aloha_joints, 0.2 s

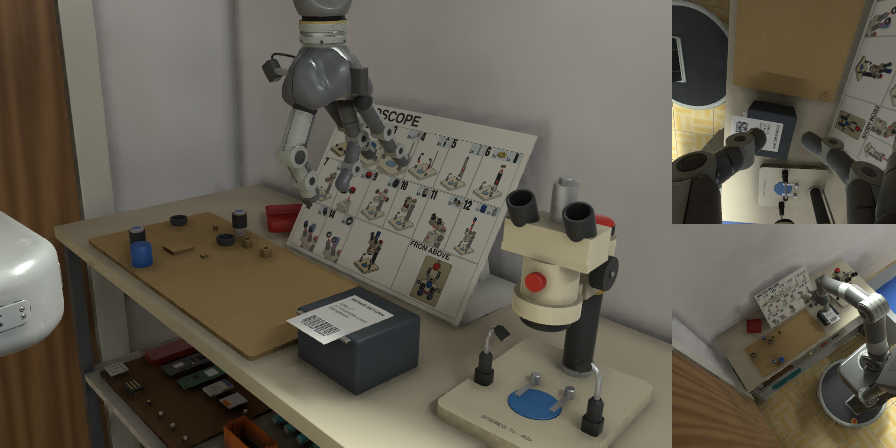R joints -10 16 -16 114 -10 57 -27, 535 -33 227, 3 0 -100, 100 6 3, 39, tips 0 -32 176, 30 123 159, 0 30 178, -30 123 159. Torso joints 734. Base. Camera -58 -649 473, 66 67 -34, 71 -70 1
[-0.180, 0.271, -0.280, 1.997, -0.170, 0.996, -0.474, 0.25, 0.000, -0.032, 0.176, 0.030, 0.123, 0.159, 0.000, 0.030, 0.178, -0.030, 0.123, 0.159, 0.734, 0.000, 0.000, 0.000]

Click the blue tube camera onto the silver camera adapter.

[-0.271, 0.275, -0.242, 2.044, -0.164, 0.932, -0.332, 0.25, 0.000, -0.032, 0.176, 0.030, 0.125, 0.157, 0.000, 0.030, 0.178, -0.030, 0.126, 0.156, 0.734, 0.000, 0.000, 0.000]
